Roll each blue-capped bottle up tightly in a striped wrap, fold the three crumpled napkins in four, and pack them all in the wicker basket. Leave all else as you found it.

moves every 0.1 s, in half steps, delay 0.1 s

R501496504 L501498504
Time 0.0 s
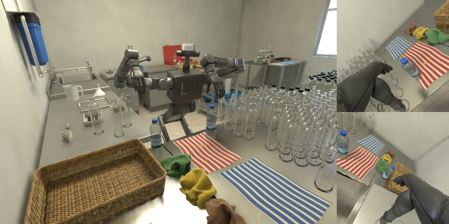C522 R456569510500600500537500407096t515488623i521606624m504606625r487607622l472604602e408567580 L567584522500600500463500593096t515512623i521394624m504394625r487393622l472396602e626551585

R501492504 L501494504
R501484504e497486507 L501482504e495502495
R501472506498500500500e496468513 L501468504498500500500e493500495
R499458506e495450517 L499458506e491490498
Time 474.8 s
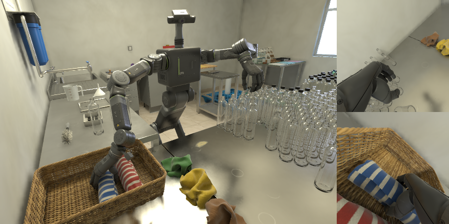C522 R427644398497600498414496449054t515512624i521581625m504582625r487581622l473583609e434548474 L599562470500600500462500593031t515476624i521430625m504430625r487430622l472428610e633524560

Rt500493500i500506500m500506500r500507500l500505499
Rt501498500i500502500m500502500r500502500l500502500
R501494504t501494500i500506500m500506500r500506500l500503499
R501492504t501498500i500502500m500502500r500502500l501500500
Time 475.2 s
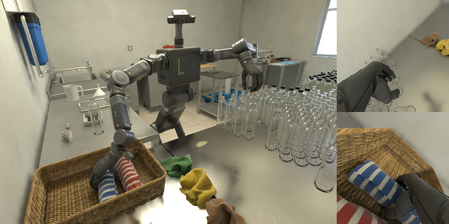C522 R427644398497600498414496449065t514507624i521587625m504587625r487587622l472589609e434548474 L599562470500600500463500593031t515476624i521430625m504430625r487430622l472428610e633524560

R501490504t501493500i500507500m500507500r500507500l500505498
R500488502t500498500i500502500m500502500r500502500l500501500
R500488502t500493500i500506500m500506500r500506500l500505498
R501486504t500498500i500502500m500502500r500502500l500503499
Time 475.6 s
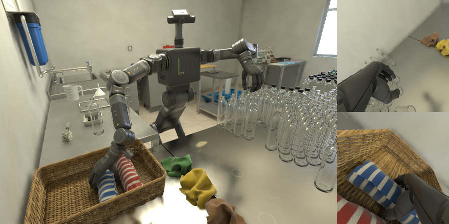C522 R427642398497600498414496449075t515502624i521592625m504592625r487593622l473592608e433547474 L599562470500600500463500593031t515476624i521430625m504430625r487430622l472428610e633524560

R503484504t500493500i500507500m500507500r500507500l499507497
R503480504t500494500i500506500m500507500r500507500l499506497
R503472504i500505500r500505500
R501466504l500502499
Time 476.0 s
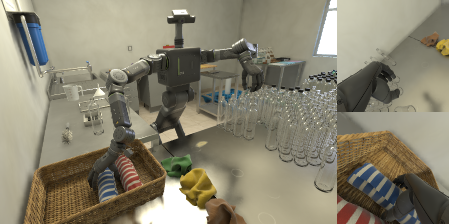C522 R427640399497600498414496449090t515495624i521600626m504599625r487600622l472598605e432546474 L599562470500600500462500593031t515476624i521430625m504430625r487430622l472428610e633524560

R500456502l500501500
R500450502
R501446504
R503446504
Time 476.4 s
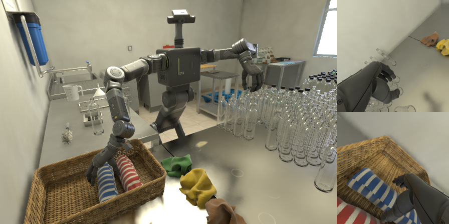C522 R427632399497600498414496449094t515493624i521601626m504601625r487601622l472601604e428542477 L599562470500600500462500593031t515476624i521430625m504430625r487430622l472428610e633524560

R505448503
R507448505500498500500
R509448506500496500500
R511448506500496500500
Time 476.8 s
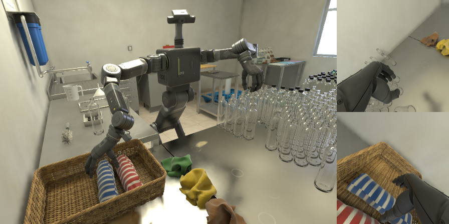C522 R428622399497600498415496448094t515493624i521601626m504601625r487601622l472601604e424539479 L599562470500600500462500593031t515476624i521430625m504430625r487430622l472428610e633524560

R513454505500496500500
R511464504
R507478505500498500500
hold
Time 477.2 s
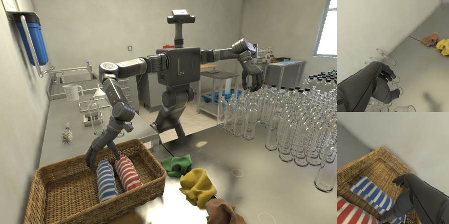C522 R430614399497600498416496446094t515493624i521601626m504601625r487601622l472601604e421537482 L599562470500600500462500593031t515476624i521430625m504430625r487430622l472428610e633524560

hold
R500496502
hold
R507494505500498500500t500501500i500499500m500499500r500499500
R516492509500492500500
R527488515498486500500t500501500i500499500r500497500l500498501
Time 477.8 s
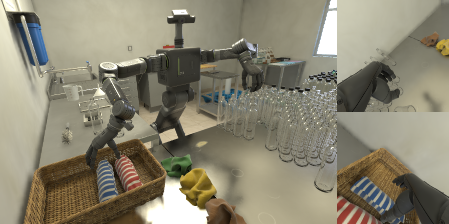C522 R431612400497600498416496445093t515493624i521601626m504601625r487601622l472601604e421537482 L599562470500600500463500593031t515476624i521430625m504430625r487430622l472428610e633524560

R539482521498480500500t500507501i500497500m500498500
R548480527498474500500t500503500i500499500r500499500
R557478529500470500500t500503500i500496500m500495500r500497500l500497501
R557480531500468500500t500503500i500496500m500495500r500496500
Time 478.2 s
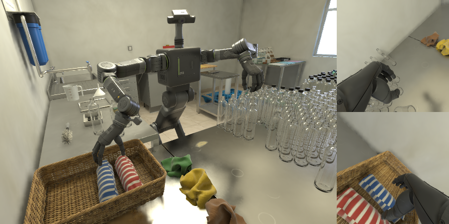C522 R438610403497600497424495435086t515498625i521598626m504599625r487598622l472599605e418536485 L599562470500600500463500593031t515476624i521430625m504430625r487430622l472428610e633524560

R560482533500468500500m500495500r500496500l500499501
R558488533498468500500t500504500i500497500m500495500r500496500l500496502
R558492533500468500500t500503500i500497500m500495500r500496500l500495502
R556496536500468500500t500503500i500497500m500495500r500496500l500494502
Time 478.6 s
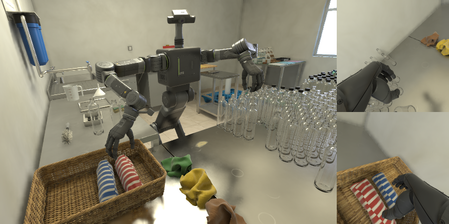C522 R449607409497600496440495420077t515501625i521593626m504593625r487594622l472596607e415536488 L599562470500600500462500593031t515476624i521430625m504430625r487430622l472428610e633524560

R554496536500468500500t500503500i500497500r500496500
R552498536500468500500t500503500i500497500m500496500r500496500l500496501
R551496539500468500500t500503500i500497500r500496500
R549498541500468500500t500503500i500497500m500495500r500495500l500496501
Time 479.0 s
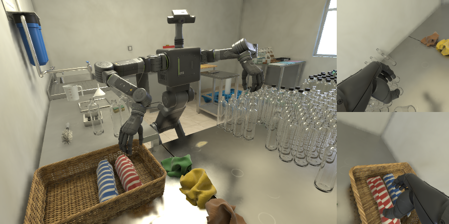C522 R460607415498600495460494409069t515505625i521590626m504588625r487589622l472589609e413536490 L599562470500600500462500593031t515476624i521430625m504430625r487430622l472428610e633524560

R547498541500468500500t500503500i500497500m500497500
R545498540500468500500t500503500i500497500m500496500r500496500l500497500
R540496537500472498500t500503500i500497500
R531496531500476498500t500503500i500496500m500497500r500497500l500498500
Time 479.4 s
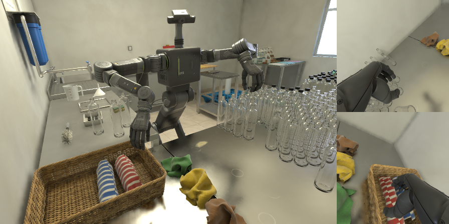C522 R470607423498600494481494402061t515508625i521586626m504583625r487583622l473585610e412536491 L599562470500600500463500593031t515476624i521430625m504430625r487430622l472428610e633524560

R523498524500482500500t500504500i500496500l500499500
R516498517502488500500t500501500i500500499m500499500r500499500
Rt500508499i500497499m500498499
Rt500501500i500499500m500501500
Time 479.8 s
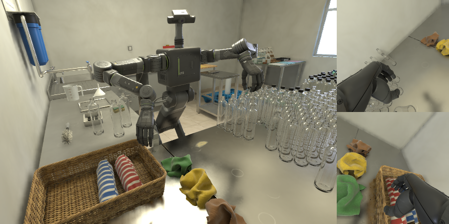C522 R475607428500600495494495400055t515512625i521582625m504580625r488581622l473583609e411536493 L599562470500600500462500593031t515476624i521430625m504430625r487430622l472428610e633524560

Rt500504499i500496500m500499500
Rt500498500i500500501m500501500
hold
Ri500501500m500501500
R500498502
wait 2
R500498502
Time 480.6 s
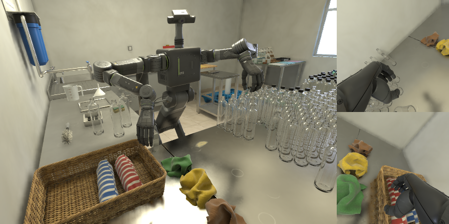C522 R475607428500600495495495400052t515514624i521580625m504580625r488581622l473583609e411536493 L599562470500600500463500593031t515476624i521430625m504430625r487430622l472428610e633524560

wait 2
R510500508500492500500m500499500l500499500 L506494519500502500500t500501500i500499500m500499500r500499500l500498500
R521502512500482500500t500501500m500500501r500499500l500498500 L513488536500504500500t500503500i500497500m500497500r500497500l500497500
R528506517500472500500t500505500i500497500m500499500 L519482553500506500500
R532510518500468500500t500502500i500498500m500498500r500498500 L521482561500508500500t500504500i500497500m500497500r500497500l500497500
